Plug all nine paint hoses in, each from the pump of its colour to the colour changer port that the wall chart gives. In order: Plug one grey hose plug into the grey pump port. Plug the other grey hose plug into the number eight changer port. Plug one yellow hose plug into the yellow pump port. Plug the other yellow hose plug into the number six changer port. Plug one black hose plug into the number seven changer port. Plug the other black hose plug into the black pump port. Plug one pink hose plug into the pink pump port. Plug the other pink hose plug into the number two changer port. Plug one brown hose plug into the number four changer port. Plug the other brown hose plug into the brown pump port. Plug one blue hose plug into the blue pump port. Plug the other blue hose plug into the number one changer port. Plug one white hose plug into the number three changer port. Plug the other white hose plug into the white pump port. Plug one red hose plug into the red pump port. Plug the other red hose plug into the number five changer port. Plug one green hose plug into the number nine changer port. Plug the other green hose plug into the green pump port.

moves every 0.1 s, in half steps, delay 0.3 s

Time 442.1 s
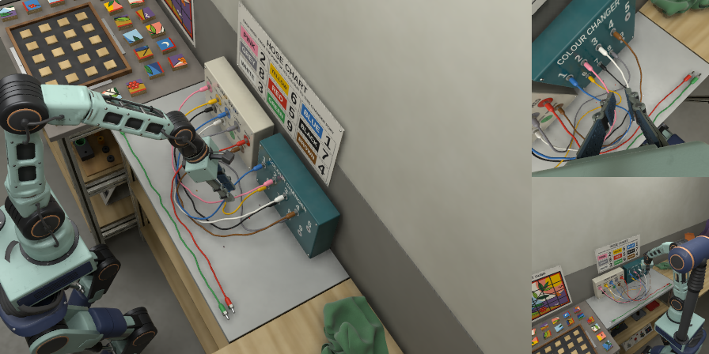C556 R494841462541591498495500400024e395731441

R497500384497540501500
R498506386498540499500
R498514391498540499500
R502538403498538499500
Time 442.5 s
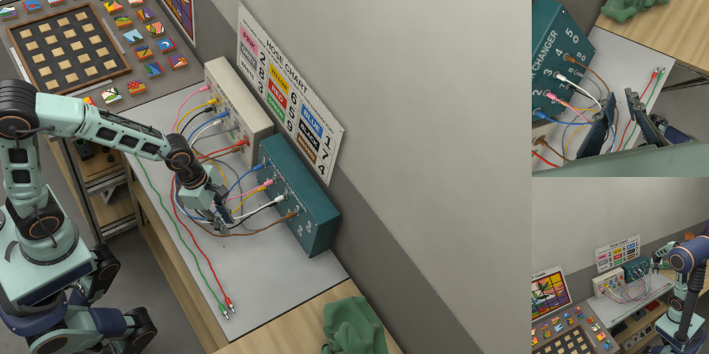C556 R493841437539591486465500406024e392730436

R506562418498538499500
R510576446497540501500
R512580470498540499500
R511574489498538499500
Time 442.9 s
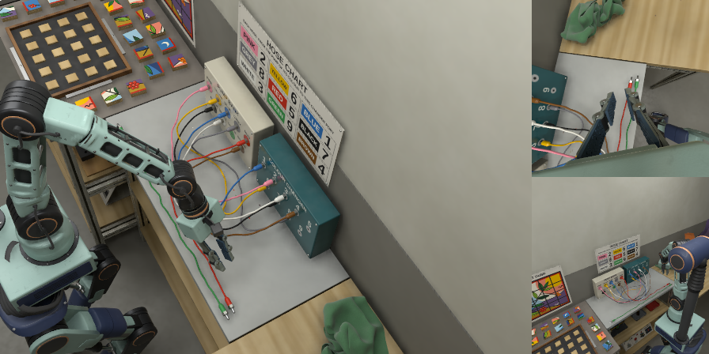C556 R493846415533591475440500420024e397731437

R508562497500536500500
R507548499501528498500
R505536498501516498500
R503518499500506500500
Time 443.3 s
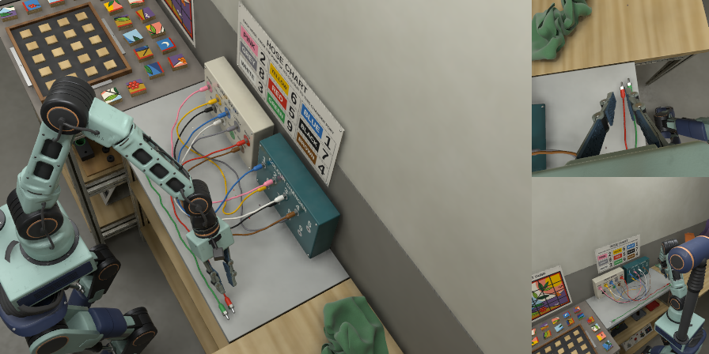C556 R495863409524591466419499441024e415737446

hold
hold
hold
hold
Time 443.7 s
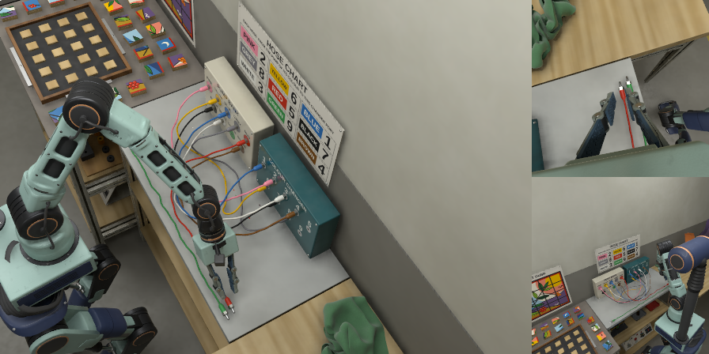C556 R496869408520591463413499451024e423742452

hold
R495520507500500500496
R491540511
R490550513
R494546510
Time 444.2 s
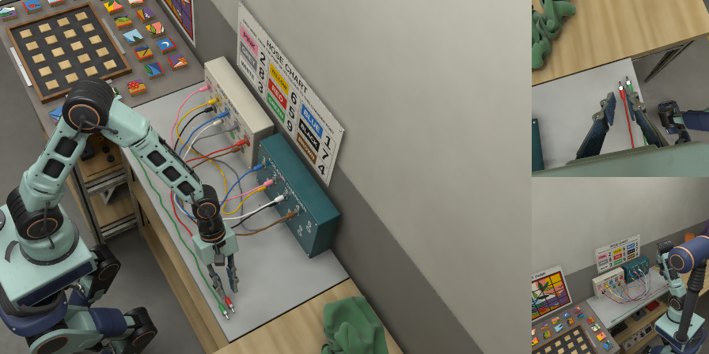C556 R496869408520591463413500450024e423742452

R496538505
R499528502
R502514494
R505504489
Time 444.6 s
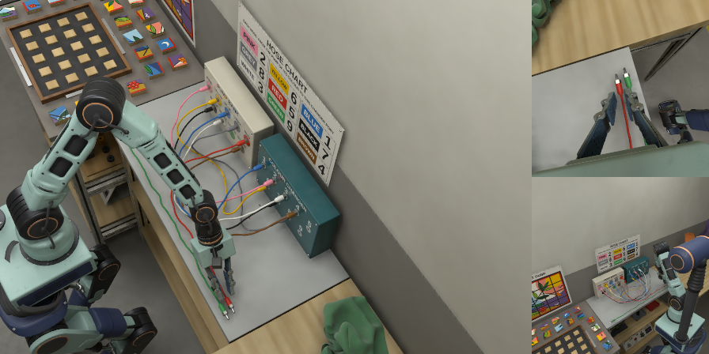C556 R494879411520591463413499450020e428746456

R508502486
R509502484
R508502486
R506502485
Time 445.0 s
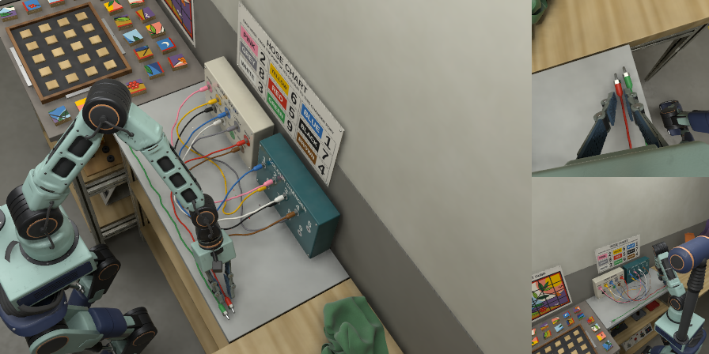C556 R495882410520591463413499450020e431749457

R506502490
hold
R501502498
hold
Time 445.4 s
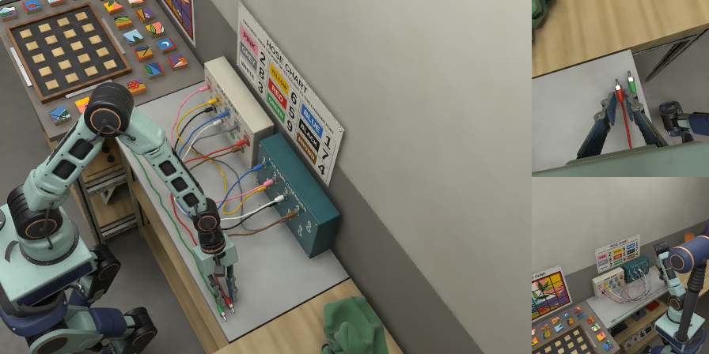C556 R496882407520591464413499450020e432749454

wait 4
R500502500500500500490
R500502500500500500490
R500502500500500500491
R500502500500500500492
R500502500500500500492
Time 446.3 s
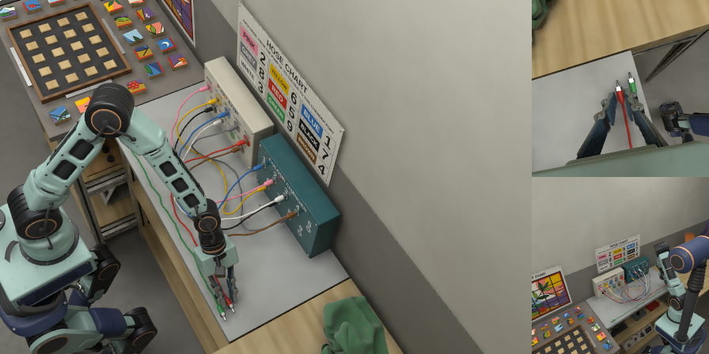C556 R496882407520591463413499450018e433749454

R500502500500500500493
hold
hold
hold
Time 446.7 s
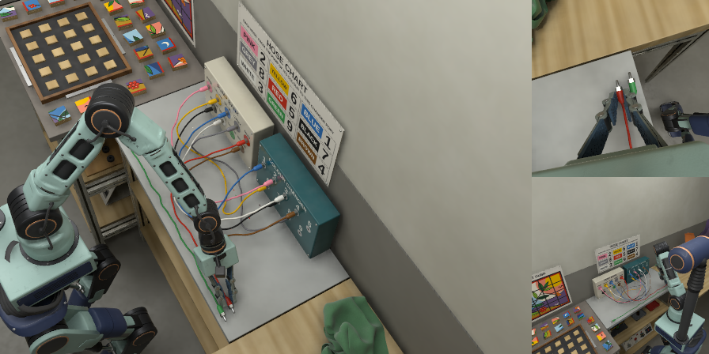C556 R496882407520591463413499450015e433749454

hold
R498482499500494500500
R496460500500486500500
R494438504500472500500
R492426503500458500500
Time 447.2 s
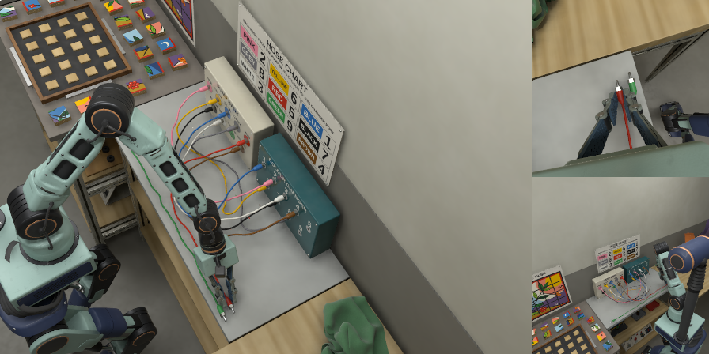C556 R496882407520591463413499450015e433749454

R495414507500450500500
R500404511500448500500
R519410523499450502500
R540426539499450502500
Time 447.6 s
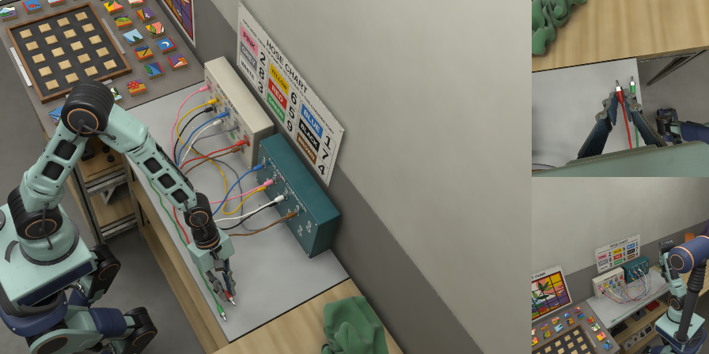C556 R495870407528591468425500434015e421740447

R563452550500448500500
R576476558500448500500
R583490561500448500500
R585498562501448498500
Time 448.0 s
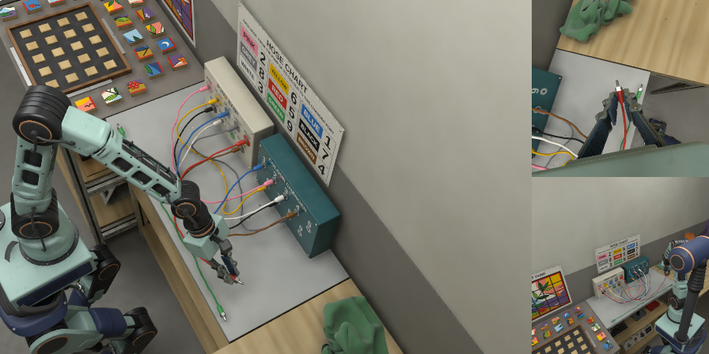C556 R499851412537591481455499410015e405733435

R582500558503446499500
R576502556503446499500
R568502550501448498500
R560504543501448498500
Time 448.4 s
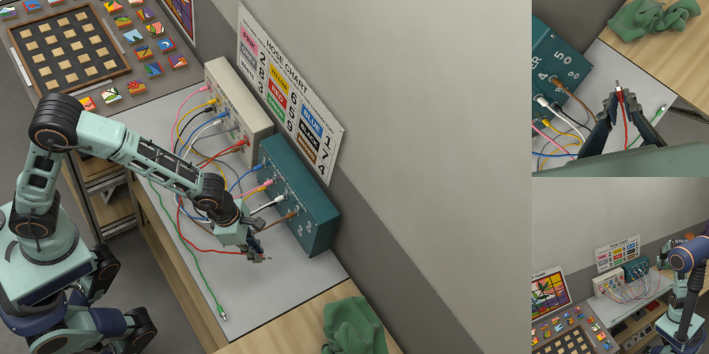C556 R516848425541591496492499400015e414736433

R551510534501450498500
R541516526501456498500
R531520519501472498500
R519518512501488498500
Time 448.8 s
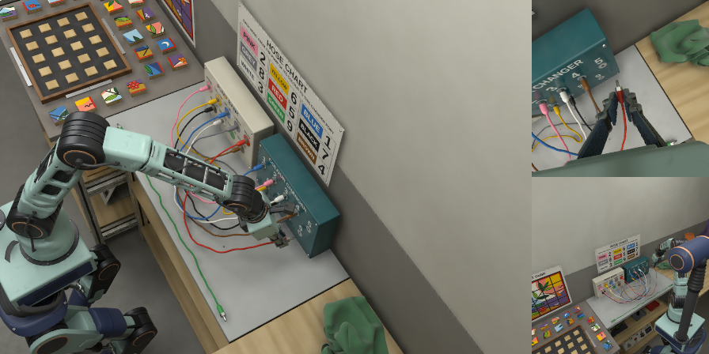C556 R531848436539591513532500405015e427742427

R510512508
hold
R500500500500500500500
hold
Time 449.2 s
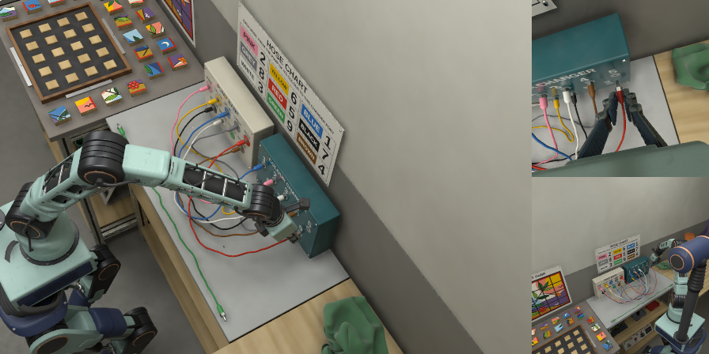C556 R538852440536591522552500414015e435748422

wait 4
R502500501
R506500502501498503500
R508500506
R510500506
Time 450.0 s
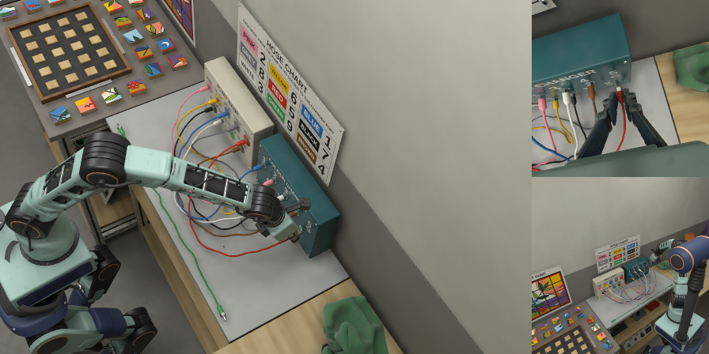C556 R538852441536591522552500415015e435748422

R510498506
R509500504
R509500504
R510500506
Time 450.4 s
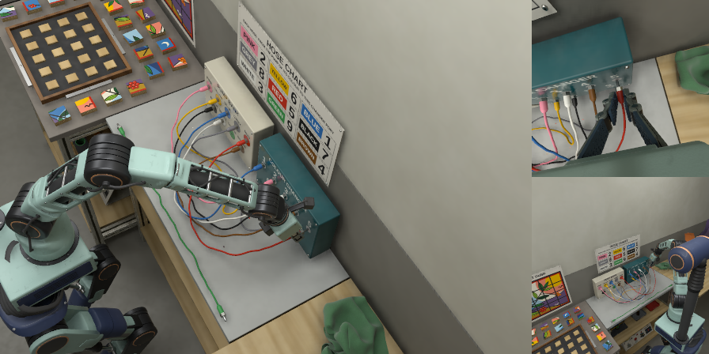C556 R540852442534591523553501415015e437750422

R512500507
hold
hold
hold
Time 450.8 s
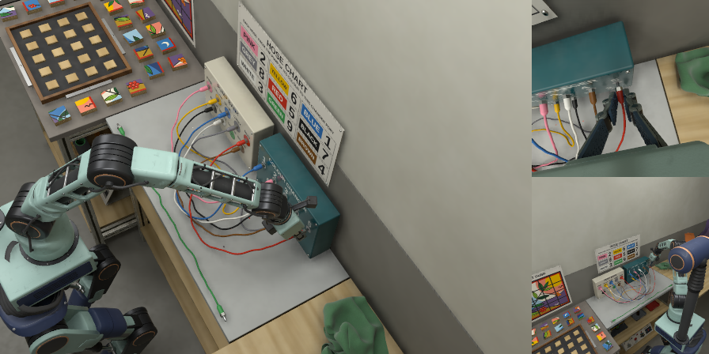C556 R542852442534591522553501415015e438751422

R503498503501500498500
R510498506502500496500
R515496511502500494500
R520496515
R525494517502502494500
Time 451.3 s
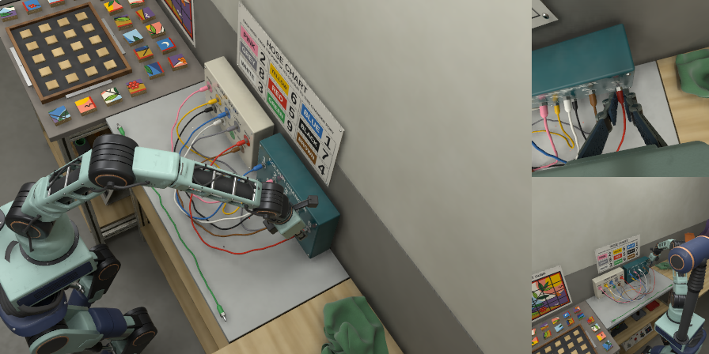C556 R542852443534591523553501415015e439751423

hold
R518496514
R517496511
hold
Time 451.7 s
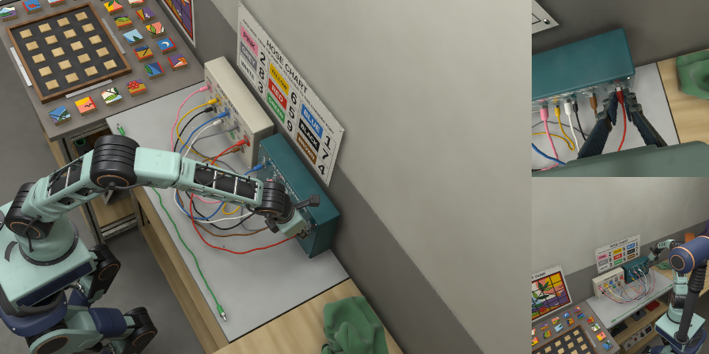C556 R544852444535591523552501415015e440752423

hold
R507498505501498498500
R498500499500498500500
R496500498
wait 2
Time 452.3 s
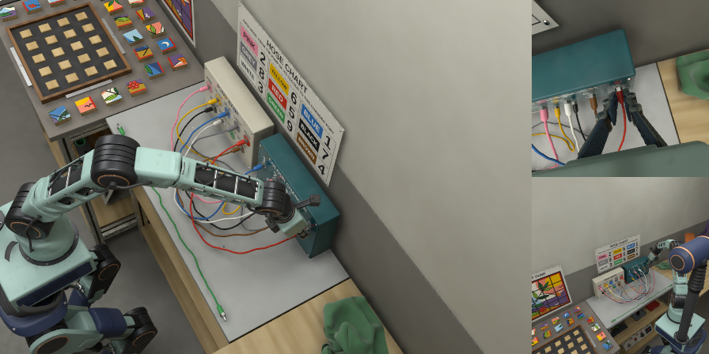C556 R544852444535591522553501415015e440752423

R496500498499500502510
R496500498499500502506
hold
hold
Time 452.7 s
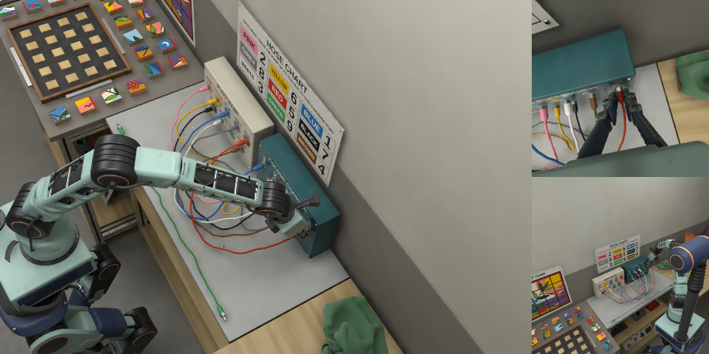C556 R544852444535591523553501415015e439752423

hold
hold
R492480494
R479462487
R461452475500512500500
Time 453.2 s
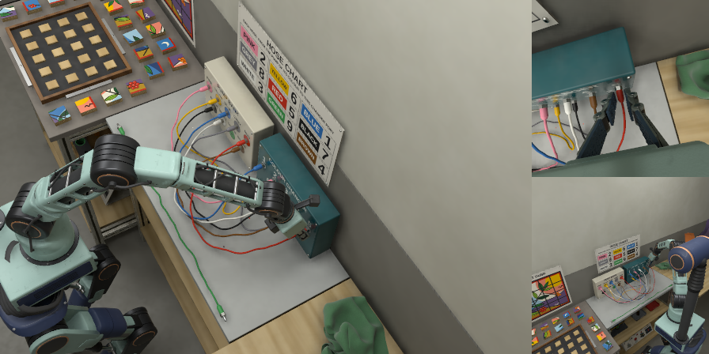C556 R543852444535591522553501415021e439752423

R444456463500524500500
R428466450500538500500
R414480440500550500500
R409492438499554502500
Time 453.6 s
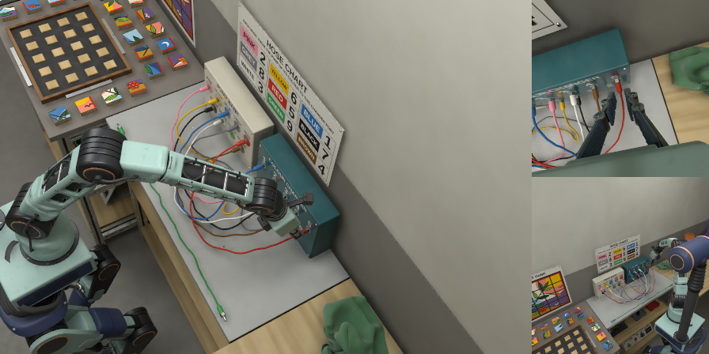C556 R537845440536591520548501412021e433747423

R408498440499554502503
R411500439499554502500
R411500439499554502500
R410506436499556502500
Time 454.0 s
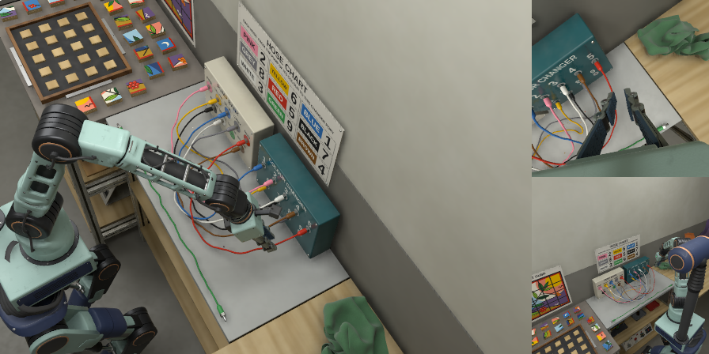C556 R519841427541591506513501401021e415736427

R413518438499554502500
R432544445498554504500
R450568453498556504500
R476580468497554501500
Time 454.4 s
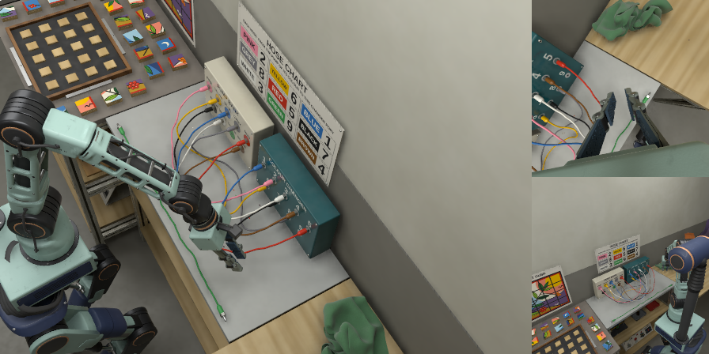C556 R499841414541591489473501404024e399731431

R493578482497554501500
R504568491499554502500
R507558494500552500500
R506546496500540500500
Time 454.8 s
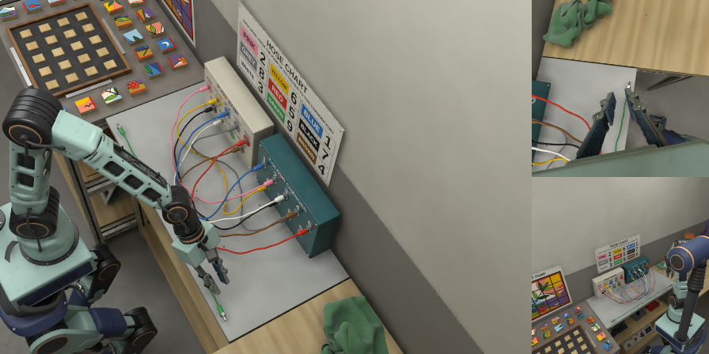C556 R490856405532591474437500422024e402732433

R503534497500522500500e540520514
R502518496500510500500e520510504
Re504502500
hold
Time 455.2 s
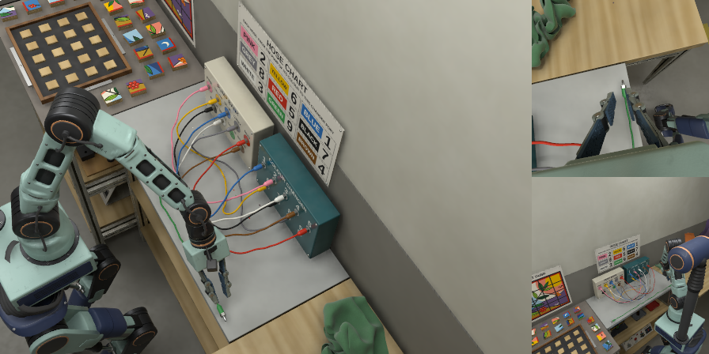C556 R492867404521591465415499447024e418738440

hold
hold
hold
hold
